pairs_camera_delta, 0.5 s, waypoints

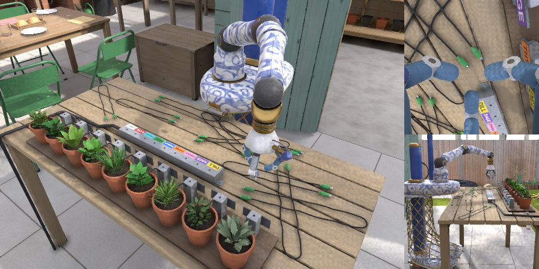R 162 104 871, 1 82 58, -100 4 -3, 32, tips 0 -24 132, 21 12 133, -21 12 133. Base. Camera 736, -1 -81 -58

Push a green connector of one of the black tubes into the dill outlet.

position x=+57 y=+37 z=+14 rotation rx=-0.1 ry=+0.2 rz=-0.2 grip=+1 thumb thumb_x=+0 thumb_y=+0 thumb_z=+0 index index_x=+0 index_y=+0 index_z=+0 middle middle_x=+1 middle_y=+0 middle_z=+0 | base forward=+0 left=+0 turn_left=+0.0
